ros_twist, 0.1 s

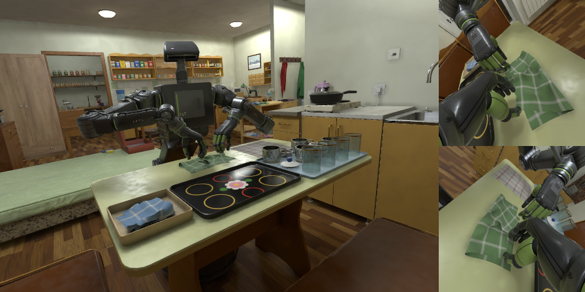R 342 -106 58, 1 -1 -100, 2 100 -1, 36, tips 15 22 124, 21 72 125, 4 72 125, -12 73 122, -27 75 109. L 347 40 62, -1 0 -100, -9 100 0, 36, tips 15 -21 125, 21 -72 125, 4 -72 125, -12 -73 121, -28 -75 109. Base. Camera 1251 -476 328, -85 47 -23, 50 87 -7

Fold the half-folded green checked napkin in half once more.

right_twist: {linear: {x: -0.005, y: 0.014, z: -0.057}, angular: {x: 0.00, y: 0.00, z: 0.07}}
right_gripper: {position: 0.035}
right_thumb: {thumb_x: 0.000, thumb_y: 0.000, thumb_z: 0.000}
right_index: {index_x: 0.000, index_y: 0.000, index_z: 0.000}
right_middle: {middle_x: 0.000, middle_y: 0.000, middle_z: 0.000}
right_ring: {ring_x: 0.000, ring_y: 0.000, ring_z: 0.000}
right_little: {little_x: 0.000, little_y: 0.000, little_z: 0.000}
left_twist: {linear: {x: -0.001, y: -0.013, z: -0.059}, angular: {x: -0.04, y: -0.01, z: -0.12}}
left_gripper: {position: 0.034}
left_thumb: {thumb_x: -0.001, thumb_y: -0.013, thumb_z: 0.000}
left_index: {index_x: 0.000, index_y: 0.000, index_z: 0.000}
left_middle: {middle_x: 0.000, middle_y: 0.009, middle_z: 0.000}
left_ring: {ring_x: 0.000, ring_y: 0.000, ring_z: 0.000}
left_little: {little_x: 0.000, little_y: 0.000, little_z: 0.000}
cmd_vel: {linear: {x: 0.000, y: 0.000}, angular: {z: 0.00}}
